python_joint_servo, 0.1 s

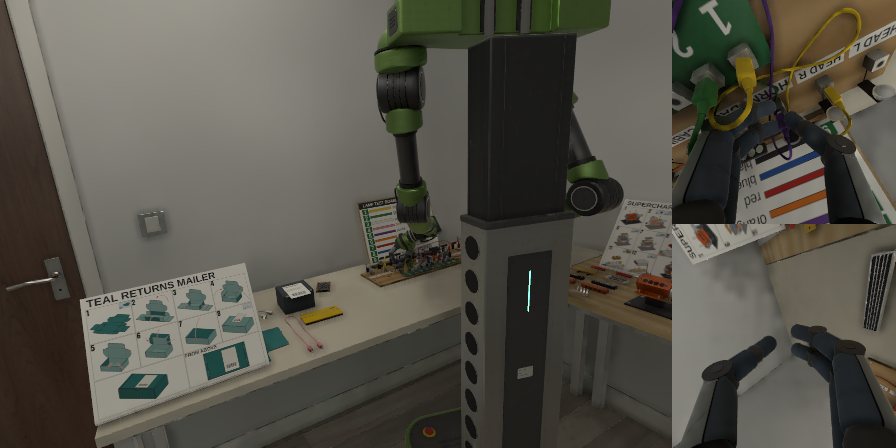R joints -15 -34 116 -96 -91 -68, 308 -395 246, 35 -76 -54, 4 59 -80, 15, tips 0 -17 145, 12 16 147, -12 15 146. L joints -35 10 61 118 86 133, 530 99 48, 43 23 -87, 17 93 33, 5, tips 0 9 145, 12 -17 146, -12 -10 144. Torso joints 765. Base. Camera -904 603 604, 96 -16 -23, -18 -98 -9
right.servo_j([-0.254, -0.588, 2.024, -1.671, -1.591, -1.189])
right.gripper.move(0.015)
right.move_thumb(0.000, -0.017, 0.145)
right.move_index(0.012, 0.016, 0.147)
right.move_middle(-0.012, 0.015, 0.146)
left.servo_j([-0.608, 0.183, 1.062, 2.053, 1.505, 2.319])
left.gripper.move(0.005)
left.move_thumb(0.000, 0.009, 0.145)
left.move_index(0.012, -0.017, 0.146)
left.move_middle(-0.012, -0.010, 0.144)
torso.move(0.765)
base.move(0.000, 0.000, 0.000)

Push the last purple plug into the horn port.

right.servo_j([-0.253, -0.587, 2.024, -1.671, -1.590, -1.192])
left.servo_j([-0.603, 0.202, 1.020, 2.054, 1.494, 2.331])
left.gripper.move(0.000)
left.move_thumb(0.000, -0.003, 0.141)
left.move_middle(-0.012, 0.009, 0.135)
